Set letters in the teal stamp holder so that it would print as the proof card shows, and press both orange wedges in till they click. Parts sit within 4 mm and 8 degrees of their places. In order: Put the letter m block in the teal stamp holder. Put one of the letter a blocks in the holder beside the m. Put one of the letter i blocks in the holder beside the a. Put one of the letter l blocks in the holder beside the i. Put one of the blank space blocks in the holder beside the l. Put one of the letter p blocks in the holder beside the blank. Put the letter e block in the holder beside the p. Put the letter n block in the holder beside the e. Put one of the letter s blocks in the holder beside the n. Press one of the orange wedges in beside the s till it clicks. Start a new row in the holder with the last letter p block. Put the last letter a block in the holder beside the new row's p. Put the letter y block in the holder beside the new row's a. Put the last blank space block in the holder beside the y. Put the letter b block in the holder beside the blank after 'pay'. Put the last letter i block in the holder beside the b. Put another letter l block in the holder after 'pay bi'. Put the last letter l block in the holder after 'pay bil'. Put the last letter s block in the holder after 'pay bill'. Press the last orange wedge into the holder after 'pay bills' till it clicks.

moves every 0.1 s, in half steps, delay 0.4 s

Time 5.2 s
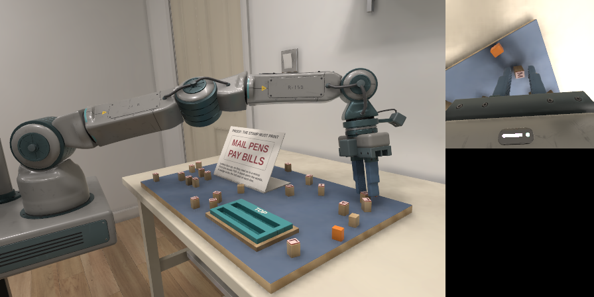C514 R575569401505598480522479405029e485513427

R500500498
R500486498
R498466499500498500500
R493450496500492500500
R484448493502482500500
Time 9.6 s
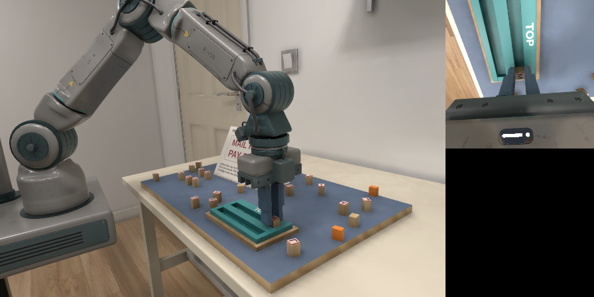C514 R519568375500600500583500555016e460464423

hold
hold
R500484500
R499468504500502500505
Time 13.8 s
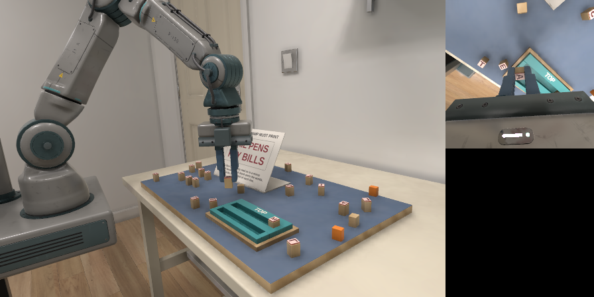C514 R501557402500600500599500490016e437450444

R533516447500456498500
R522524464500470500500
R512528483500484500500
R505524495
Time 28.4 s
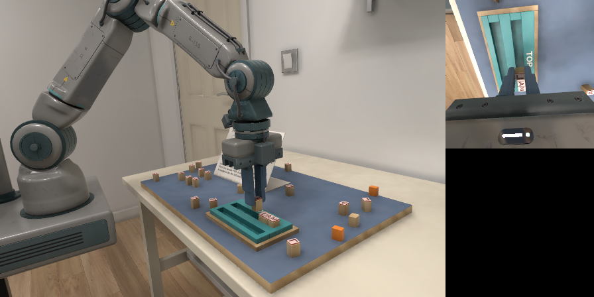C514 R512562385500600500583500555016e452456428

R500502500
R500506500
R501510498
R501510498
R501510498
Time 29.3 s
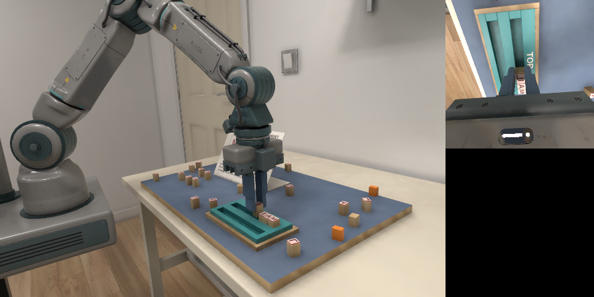C514 R512565384500600500583500555016e453458428

R501508498
R500508500500500500510
R500504500500500500508
hold
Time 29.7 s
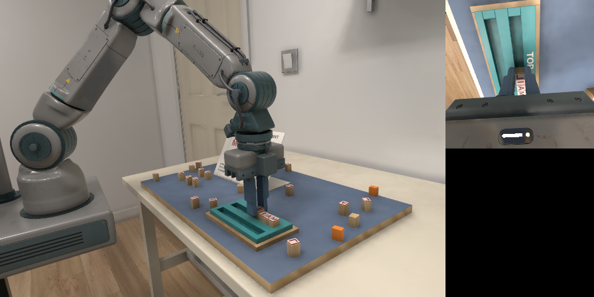C514 R513567384500600500583500555016e455459428

hold
hold
hold
R500484500
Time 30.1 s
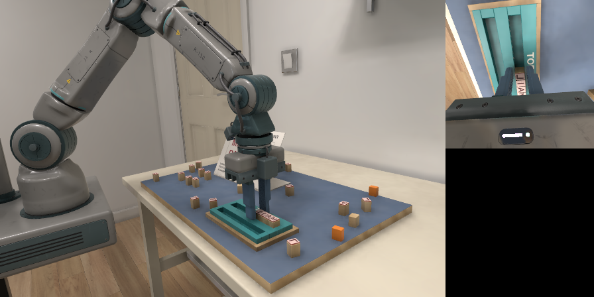C514 R513568383500600500583500555024e455459427

R499470502500502500505
R497464515500508500500
R496470534500516500500
R492478563500528500500
R486486590500540500500
R484494606500548500500
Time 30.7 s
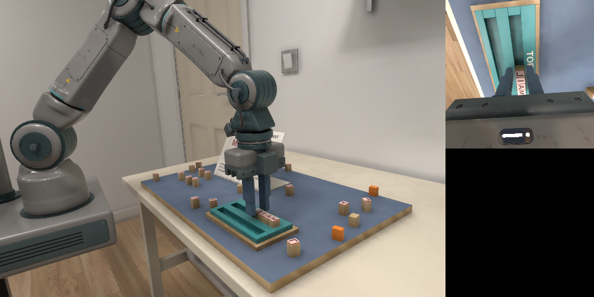C514 R513565384500600500584500555026e454458428

R483500613500550502500e467494571
R485502612500550502500
R486504606500548502500
R486508590500542500500
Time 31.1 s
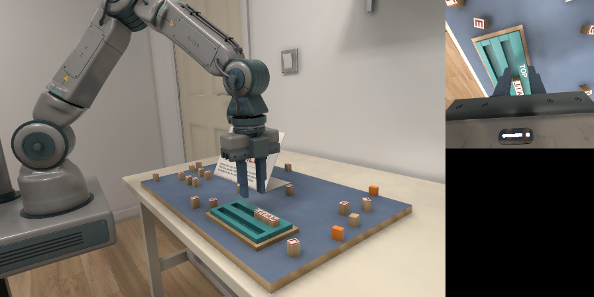C514 R511561395500600500592500538029e448454435

R490514570500532500500
R494518546500522500500
R498518525500512500500
R498514509
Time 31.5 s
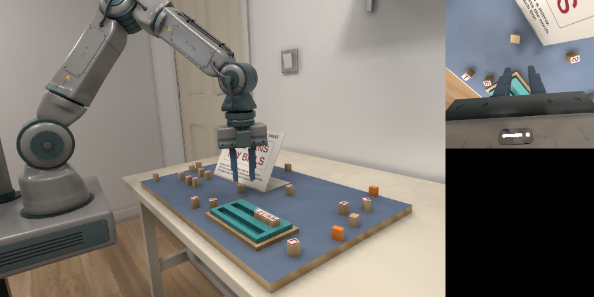C514 R508561418500600500600500503029e441453449

hold
hold
R500498500
hold
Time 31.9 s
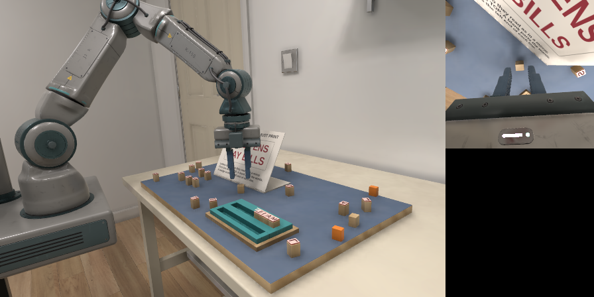C514 R507564429500600500599500486029e439455455

hold
R500512500
R502524500500502502500
R502526500
R500520500
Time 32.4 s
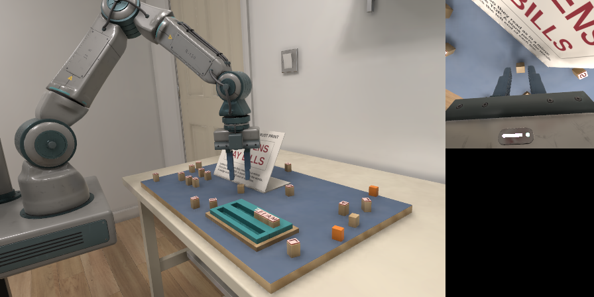C514 R507565429500600500599500486029e439455456

R498512500
R500506500501500498471
hold
R500500500500500500500
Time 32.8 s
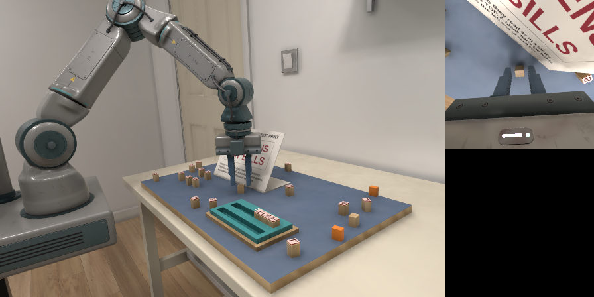C514 R507569429499600500599501485029e442457456

hold
R500498500
R500482498
R500464498
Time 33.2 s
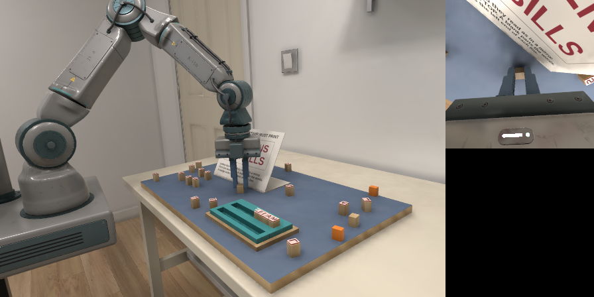C514 R507570429500600500599500485016e442457456

R502450489500494500500
R502448473500486500500
R504456439500470500500
R508468410500456500500
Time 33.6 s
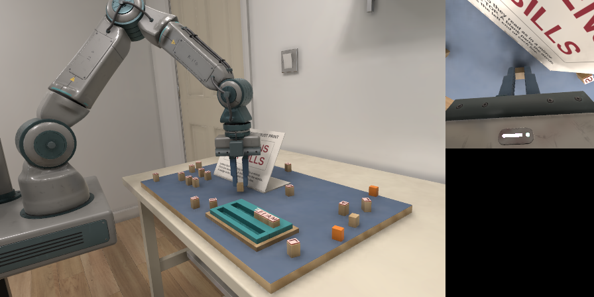C514 R507568429500600500599500485016e442457456

R511482389500444500500
R511492380500440500500
R511500387500444498500
R509508397500450498500
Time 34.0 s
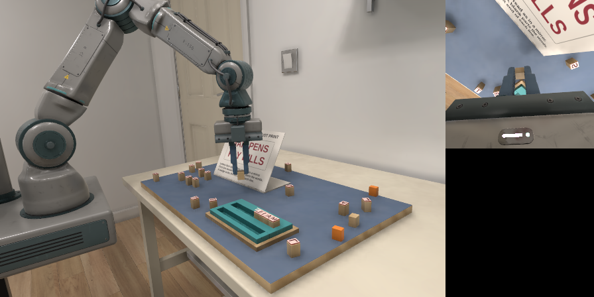C514 R507558421500600500600500500016e438452451

R507516422500460498500
R504524446500472500500
R502528473498486500500
R502526489498494500500
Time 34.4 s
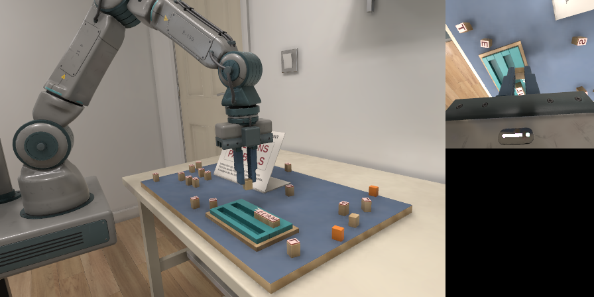C514 R509557397500600500592500539016e444452437

R500518500
R500508500
R500502500
hold
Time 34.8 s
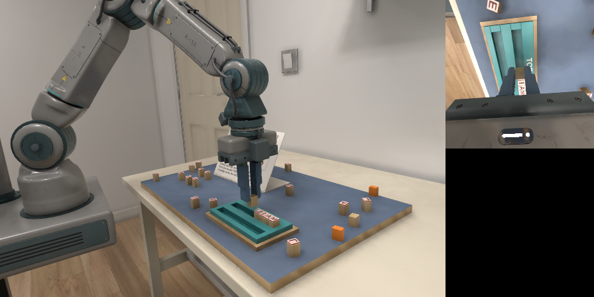C514 R510562387500600500584500555016e449455430

hold
R500502500
R500506500
R501510498
R501512498
R501510498
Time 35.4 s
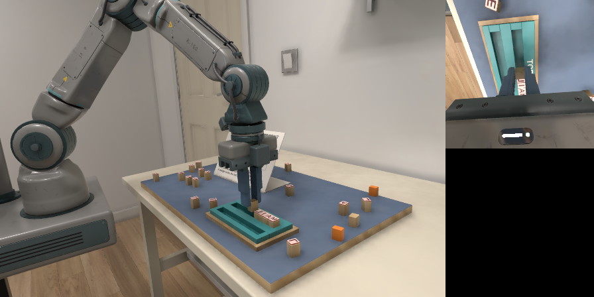C514 R510563387500600500583500555016e450455430

R501510498
R503510495e509508502
R503512495e511508502
R501510498e506506501
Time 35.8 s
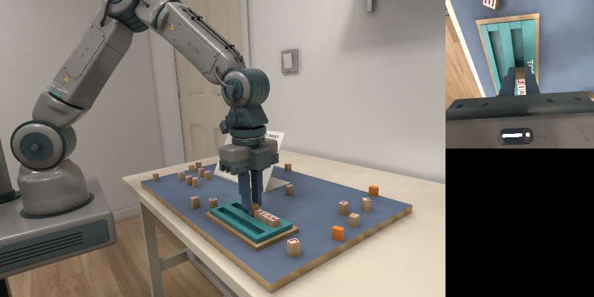C514 R511566387500600500583500555016e452456429

R500506500e504504499
R498504500500500500510e502502500
R500502500500500500508
R500500500
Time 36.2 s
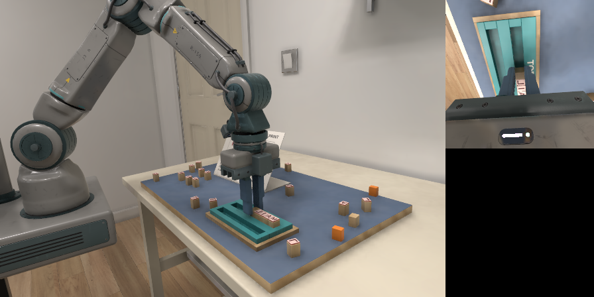C514 R511568386500600500583500555016e453458429

hold
hold
hold
R500484500
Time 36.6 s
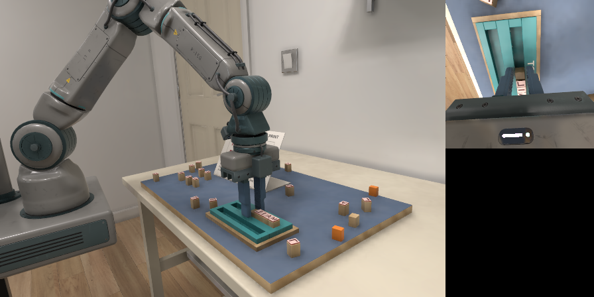C514 R511569386500600500583500555024e454458429

R499470502500500500505
R493462516
R484468537
R472476566500502500500
R463484589
R457492605500502500500
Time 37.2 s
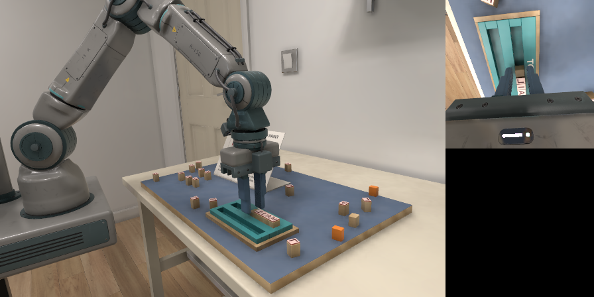C514 R511565387500600500583500555029e452457430

R452498612
R451500614500502502500
R451498614
R453498614500502500500e444484534
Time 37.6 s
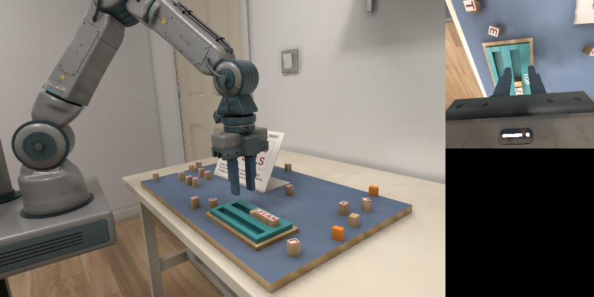C514 R506560399500600500584500554029e443451435

R453498614500502500500
R451500616
R453500614502504501500
R452502610
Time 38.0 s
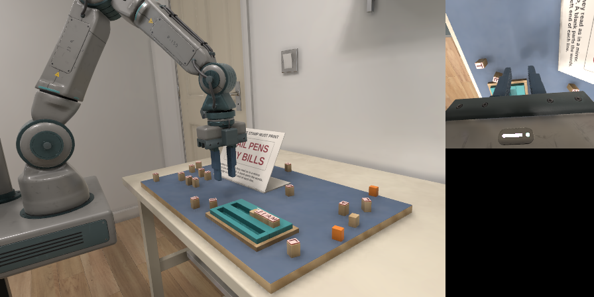C514 R496560422500600500585500553029e431446442

R454502603500502500500
R461506589
R469510571500502500500
R482516545
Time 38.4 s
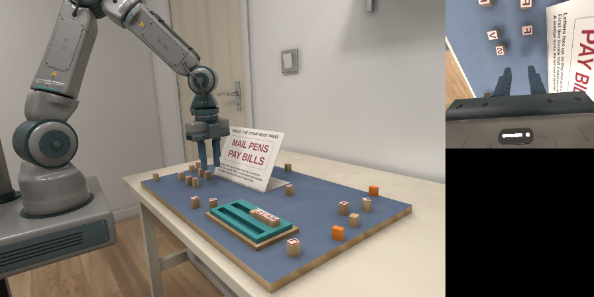C514 R486560446500600500586500552029e420443448

R489520525
hold
hold
hold
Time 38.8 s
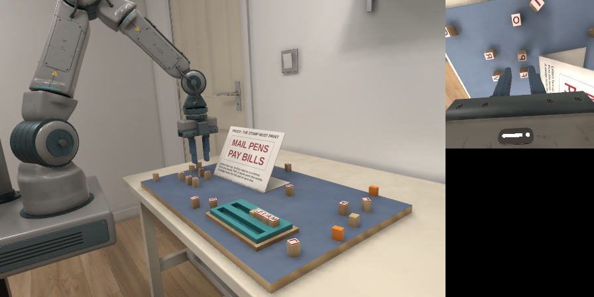C514 R478561465500600499586500550029e414443453

R500500500
R500504500
R502516501
R505526503
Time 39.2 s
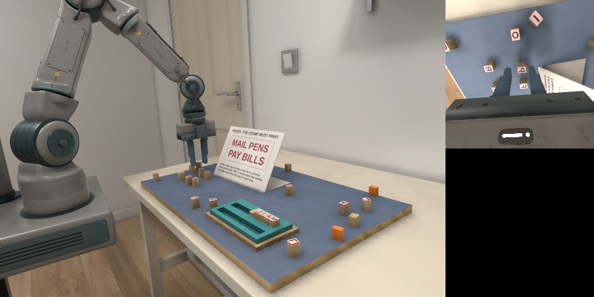C514 R477564468500600500587500550029e415444455

R505528503
R502520500
R500512500
R500506500502502500471
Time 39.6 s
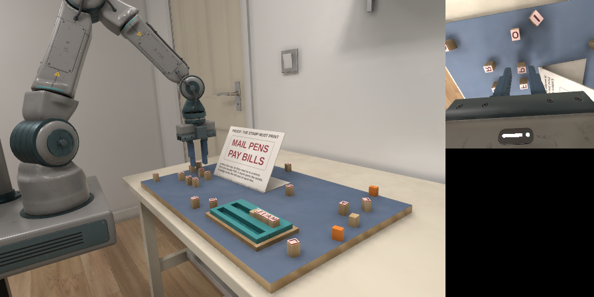C514 R477565468500600500587500550029e415444456

hold
R500500498500500500500
hold
R500498500
